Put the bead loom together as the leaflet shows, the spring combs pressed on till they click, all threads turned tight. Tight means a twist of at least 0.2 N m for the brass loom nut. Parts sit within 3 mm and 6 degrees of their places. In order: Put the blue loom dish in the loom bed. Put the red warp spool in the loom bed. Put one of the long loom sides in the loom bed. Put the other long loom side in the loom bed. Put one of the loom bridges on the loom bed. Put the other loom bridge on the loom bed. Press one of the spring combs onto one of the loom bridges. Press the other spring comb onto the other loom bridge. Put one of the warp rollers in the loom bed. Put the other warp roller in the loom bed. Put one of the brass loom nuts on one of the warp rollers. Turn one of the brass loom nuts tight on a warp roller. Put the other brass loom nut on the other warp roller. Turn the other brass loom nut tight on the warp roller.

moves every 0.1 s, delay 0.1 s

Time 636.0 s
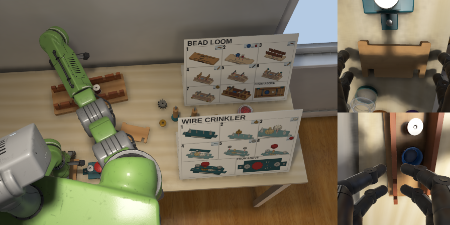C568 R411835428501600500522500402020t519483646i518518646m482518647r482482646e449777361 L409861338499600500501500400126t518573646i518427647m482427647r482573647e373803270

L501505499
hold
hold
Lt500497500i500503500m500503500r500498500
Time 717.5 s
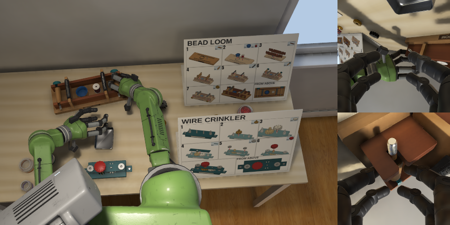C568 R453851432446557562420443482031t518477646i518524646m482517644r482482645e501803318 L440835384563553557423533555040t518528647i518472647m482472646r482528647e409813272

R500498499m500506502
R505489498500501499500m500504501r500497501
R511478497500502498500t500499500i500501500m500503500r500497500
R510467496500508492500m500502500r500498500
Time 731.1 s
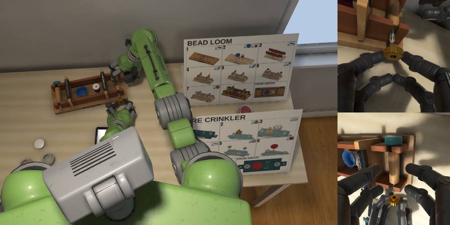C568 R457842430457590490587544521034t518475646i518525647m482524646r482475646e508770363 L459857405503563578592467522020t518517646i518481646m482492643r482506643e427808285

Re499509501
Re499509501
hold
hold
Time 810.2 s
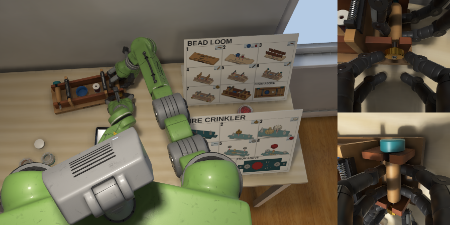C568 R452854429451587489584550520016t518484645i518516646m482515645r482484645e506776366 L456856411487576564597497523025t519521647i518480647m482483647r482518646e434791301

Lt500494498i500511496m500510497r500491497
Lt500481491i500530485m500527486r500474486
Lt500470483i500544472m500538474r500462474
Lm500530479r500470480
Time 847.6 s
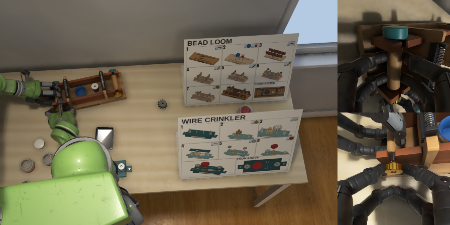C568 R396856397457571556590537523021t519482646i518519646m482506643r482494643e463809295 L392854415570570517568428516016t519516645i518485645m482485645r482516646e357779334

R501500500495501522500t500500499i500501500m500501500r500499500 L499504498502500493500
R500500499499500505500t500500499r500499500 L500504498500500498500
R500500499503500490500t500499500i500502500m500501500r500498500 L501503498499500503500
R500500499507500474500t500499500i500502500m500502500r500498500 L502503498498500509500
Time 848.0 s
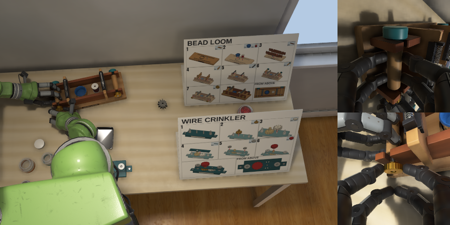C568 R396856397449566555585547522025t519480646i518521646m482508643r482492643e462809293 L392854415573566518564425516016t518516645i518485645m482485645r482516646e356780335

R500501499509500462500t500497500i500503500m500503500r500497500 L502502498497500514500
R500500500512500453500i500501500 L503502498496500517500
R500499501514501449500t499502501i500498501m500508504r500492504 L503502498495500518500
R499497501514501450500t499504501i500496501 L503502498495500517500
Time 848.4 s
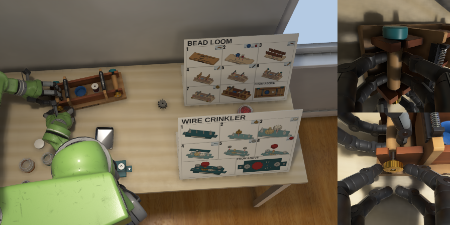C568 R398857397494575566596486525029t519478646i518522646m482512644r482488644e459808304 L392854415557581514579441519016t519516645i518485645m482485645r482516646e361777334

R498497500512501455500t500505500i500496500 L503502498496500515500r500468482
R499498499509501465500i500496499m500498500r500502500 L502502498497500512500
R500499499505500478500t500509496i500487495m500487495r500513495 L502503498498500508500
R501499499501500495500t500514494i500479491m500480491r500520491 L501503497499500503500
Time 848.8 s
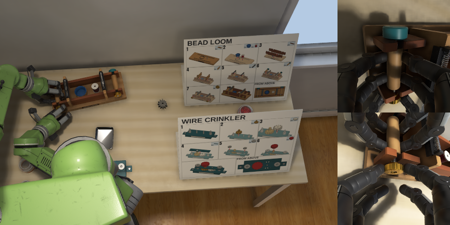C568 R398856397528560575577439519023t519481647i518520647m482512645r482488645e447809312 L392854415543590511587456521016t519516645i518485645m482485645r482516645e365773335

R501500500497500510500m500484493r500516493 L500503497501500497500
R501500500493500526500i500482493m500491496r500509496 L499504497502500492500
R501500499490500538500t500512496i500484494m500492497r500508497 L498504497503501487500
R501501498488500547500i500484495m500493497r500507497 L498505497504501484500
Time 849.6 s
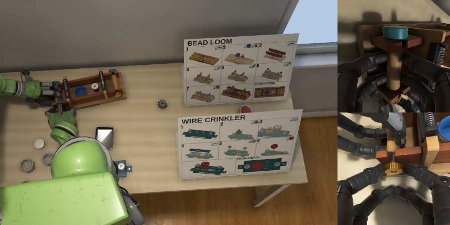C568 R396856397457571556590537523022t519481647i518519646m482506643r482494643e463807295 L392854415570570517568428516016t519516645i518485645m482485645r482516645e357779334

R501500500495501523500t500500499i500501500m500500499r500500499 L499504498502500492500
R501500500498500512500t500500499m500501500r500499500
Rt500499500i500502500m500502500r500498500
Rt500499500i500503500m500502500r500498500
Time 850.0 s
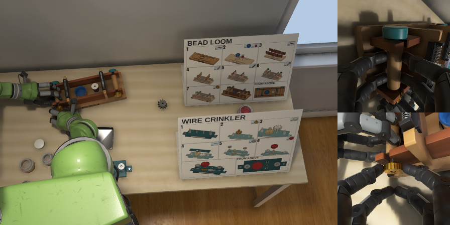C568 R396856397443562554580556520026t519479647i518521646m482508643r482492643e462808292 L392854415574564518563423515016t519516645i518485645m482485645r482516645e355779335

Rt500497500i500504500m500504500r500496500 L500503497500500500500
Rt500497500i500502500
Rt500498500i500499500m500505501r500495501
R499500499500500499500t500501500i500499500m500509502r500491502
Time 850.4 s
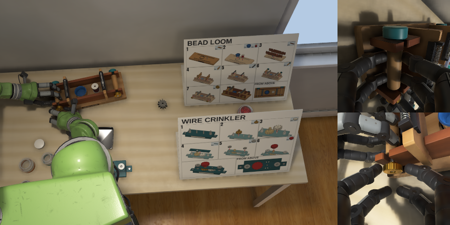C568 R396856397443562554580556520032t519476647i518523646m482512644r482488644e462808292 L392854415575564519562423515016t519516645i518485645m482485645r482516645e355780335

R499500499501500493500m500509502r500491502 L500503498499500502500
R499500499503500485500m500508502r500492502 L501503498498500505500e505504497
R498500499506500473500 L502503498497500510500e509507493
R498500499509500462500e499499522 L502502498497501514500e512509492
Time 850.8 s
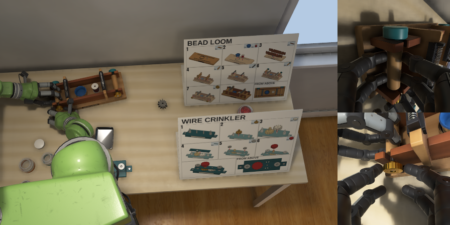C568 R396857396457571556590537523030t519477647i518523646m482521646r482479646e463807295 L392854415570569517567428516016t519516645i518485645m482485645r482516645e357781334

R499499500512500453500 L503502498496500516500
R500499500514501449500t500503500i500498500m500498500r500502500 L503502498495500518500
R500497501514501450500t500505500i500496500m500496500r500504500 L503502498495500517500
R499497500512500454500t500505500i500496500 L502502498496500516500e514496502
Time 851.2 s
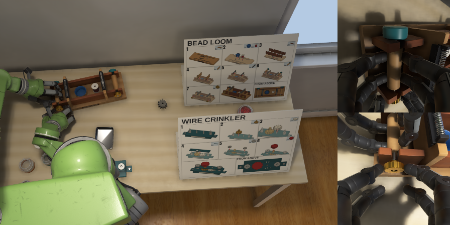C568 R398857397507572569592469523026t519480647i518522647m482520646r482480646e455808308 L392854415552584513582446520016t519516645i518485645m482485645r482516645e362780333

R499498499508500465500i500501500m500496500r500504500 L502502498497500512500
R499499499505501478500t500506498i500492497m500494498r500506498 L501503498498500508500
R501500499501501495500t500511496i500482494m500486495r500514495 L501503497499500502500
R501500499497500510500t500516493i500476491m500481492r500519492 L500503497501500497500
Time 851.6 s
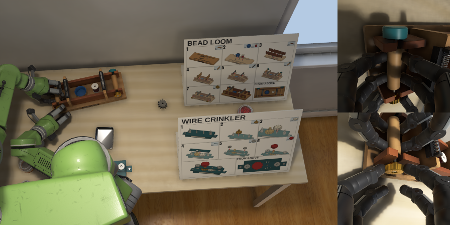C568 R398856397529560575577439519022t519482647i518520646m482512644r482488644e446809313 L392854415543590511587456521016t519516645i518485645m482485645r482516645e365779333

R502500499493500526500 L499504497502500492500
R502501499490500538500t500517493i500477491 L498504497503500488500
R502502499488500547500t500516494i500478492m500492497r500508497 L498505497504501484500
R501502499487500552500t499515494i500479492m500493497r500507497 L498505497504501482500
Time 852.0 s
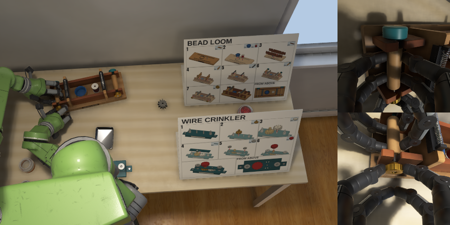C568 R397856397496575566596484524021t519483646i518519646m482506642r482494642e458808305 L392854415556581514579442519016t519516645i518485645m482485645r482516645e361781332

R501502499487500550500t499514495i500480493m500494498r500506498 L498505497504500483500
R501502499488500546500t500510496i500485495m500496498r500504498 L498505497504500485500
R501501499492500535500t500504499i500495499m500499500r500501500 L498505497503500488500
R501501500495501522500t501500500i500501500m500501500r500499500 L499504498501500492500
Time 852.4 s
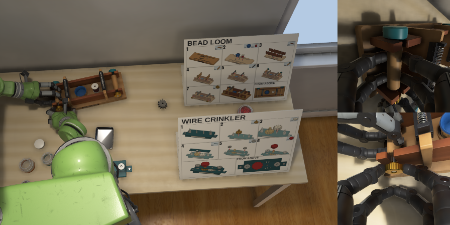C568 R396856397450567555586547521022t519482647i518520646m482506642r482494642e462807294 L392854415572567518565426515016t519516645i518485645m482485645r482516645e356783333

R500501500499500505500t500499500 L500504498500500498500
R500501499502500490500t500499500i500502500m500502500r500498500 L501503498499500504500
R499501498506500474500t500499499i500502500m500502500r500498500 L501503498498500509500
R499501499509500462500t500497499i500504500m500503500r500497500 L502502498496500513500
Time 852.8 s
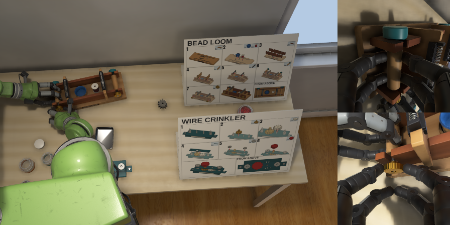C568 R396857396457571556590537522027t519479647i518522646m482509643r482492643e463807295 L392854415570569517567428516016t519516645i518485645m482485645r482516645e357783333

R499499501512500453500i500502500m500503500r500497500 L503502498495500516500
R500499501514500449500t499503500i500497500m500507504r500493504 L503502498495500518500
R499497500514500450500 L502502498496500518500
R499497500512500455500i500496500 L502502498496500516500
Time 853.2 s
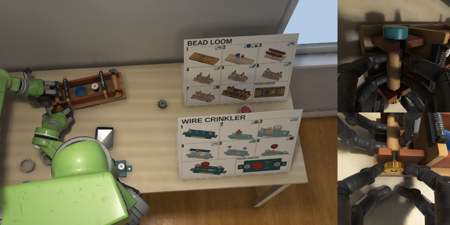C568 R398857397507572569592469523026t518480646i518522646m482515646r482485646e455807308 L392854415552584513582446520016t518516645i518485645m482485645r482516645e362780333

R499498500509501465500i500497499m500499500r500501500 L502502498497500512500
R499499499505501478500t500507497i500488496m500489496r500511496 L501503498498500508500
R500499499501500495500t500514494i500480492m500481491r500519491 L501503498499500502500
R501500499497500510500t500513495i500482493m500484493r500515493 L500503497501500497500
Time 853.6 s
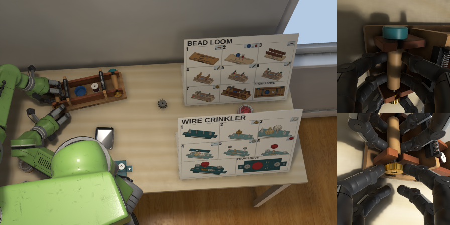C568 R398856397529559575577439519022t518482646i518519646m482506643r482494643e446808313 L392854415543590511587456521016t518516645i518485645m482485645r482516645e365778334

R502501499493500526500t500510496i500485494m500493497r500506497 L499504497502500492500
R501502499489500538500t500508497i500488496m500496499r500504499 L498504497503501487500
R501502499487500548500t500509497i500485495m500494498r500506498 L498505497504501484500
R501502499486500552500t500511496i500482494m500492496r500508496 L498505497504500483500
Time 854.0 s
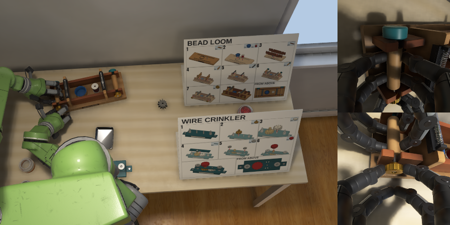C568 R397856397496575566596485524022t518482645i518520645m482506643r482494643e458807305 L392854415557581514579442519016t519516645i518485645m482485645r482516645e361780333

R501502498487500550500t500512496i500480493m500490495r500511495 L498505497504500483500
R501502499489500545500t500510497i500484495m500491496r500509496 L498505497503500484500
R501502500492500535500t500503499i500495499m500497499r500503499 L498505498503500488500
R501501500495501522500t500499500i500501500m500501500r500499500 L499504498502500493500
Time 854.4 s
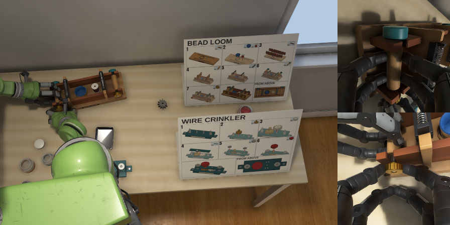C568 R396856397450567555586547521022t519482646i518519646m482506643r482494643e462806294 L392854415572567518565426515016t518516645i518485645m482485645r482516645e356782334

R500501499499500506500i500502500m500501500r500498500 L500504498500500498500
R499501499502500490500t500499499i500502500m500502500r500498500 L500503498499500503500
R499501499506500474500t500499499i500503500m500502500r500497500 L501503498498500509500e508503495
R500501499509500462500t500498500i500503500m500503500e499499521 L502502498496500514500
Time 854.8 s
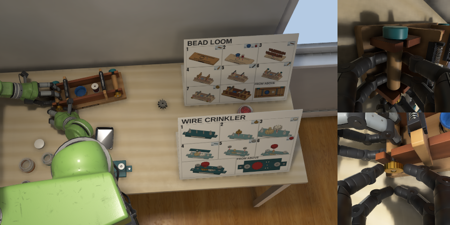C568 R396857396457571556590538522027t519479646i518522646m482508643r482491643e463806295 L392854415570569517567428516016t518516645i518485645m482485645r482516645e357783333

R500500500512500453500i500501500 L503502498495500517500
R500499501514500449500t500500501i500499501m500507504r500493504 L503502498495500518500
R499497501514500450500t500503501i500497501 L502502498496500517500
R498497500512501454500t500504500i500496500 L502502498496500515500
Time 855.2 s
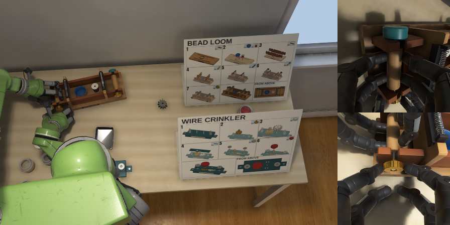C568 R398857397506572569592469523028t519479647i518523647m482515646r482485646e455807308 L392854415552584513582446520016t518516645i518485645m482485645r482516645e362780333

R498497499509501465500t500504500i500495500m500502500 L502502498497500512500
R499498499505500478500t500501499i500499499m500498499r500502499 L501503498498500508500e508500502
R500500499500500495500t500506498i500490497m500489496r500511496 L501503498499500502500
R501500499497500510500t500512495i500481493m500481492r500519492 L500503497500500497500
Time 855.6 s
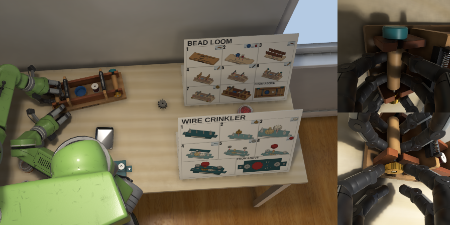C568 R398856397529560575577439519024t519481646i518521646m482513645r482487646e446808313 L392854415543590511587456521016t518516645i518485645m482485645r482516645e365779333

R502501499493500526500t500511496i500483494m500486494r500514494 L499504497502500492500
R502502499490500538500t500506498i500491497m500498500r500501500 L498504497503500488500
R501502499487500547500i500490496m500498499r500502499 L498505497504500484500
R501502499486500552500t500507498i500488496m500496499r500504499 L498505497504501482500
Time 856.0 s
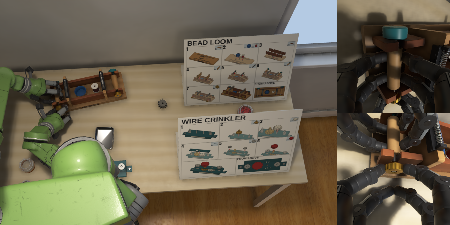C568 R397857397496575566596484524022t519482646i518520646m482506644r482493644e458807305 L392854415556581514579442519016t518516645i518485645m482485645r482516645e361782332

R500500499487500551500t500508497i500487496m500495498r500505498 L498505497504501483500
R501499499489500546500t500507498i500490497 L498505497504500485500
R501498500493501535500t500503499i500497499m500499499r500501499 L498505497503500488500
R501498501496501523500t500499500i500501500m500501500r500499500 L499504498502500492500
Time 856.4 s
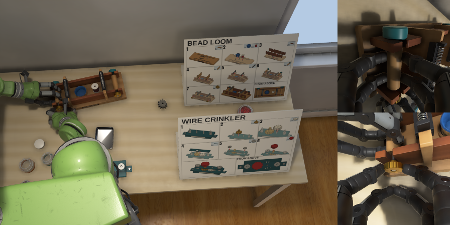C568 R396857396450567554586547521023t519481647i518519646m482506644r482493644e462806294 L392854415572567518565426515016t519516645i518485645m482485645r482516645e356784333

R501499501498500512500i500502500m500502500r500498500
R501500500499500505500t500499499i500502500m500502500r500498500
Rt500499499i500503500m500503500r500497500
Rt500497499i500503500m500504500r500496500 L500503498500500500500
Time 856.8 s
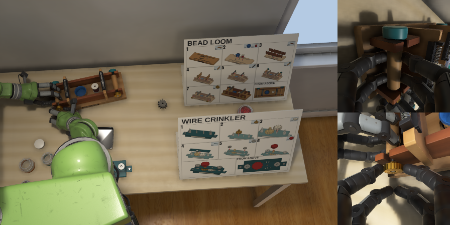C568 R396856397443563553580556520028t519479646i518522646m482509644r482491644e462807293 L392854415574564518563423515016t519516645i518485645m482485645r482516645e355784333

Rt500497500i500501500m500503500r500497500
Rt500499500i500499500m500503500r500497500
Rt500501501m500509502r500492502
Rm500510503r500491503
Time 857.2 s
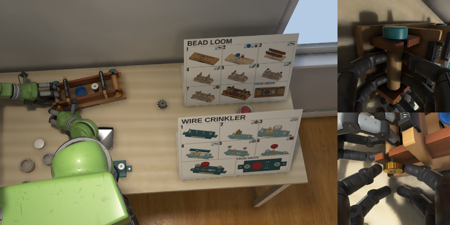C568 R396856397443563553580556520030t519477646i518523646m482514644r482486644e462807293 L392854415575564519562423515016t519516645i518485645m482485645r482516645e355784333

Rr500492502
Ri500500501m500505501
hold
Rr500498500
R499500500501500497500 L500503498499500501500
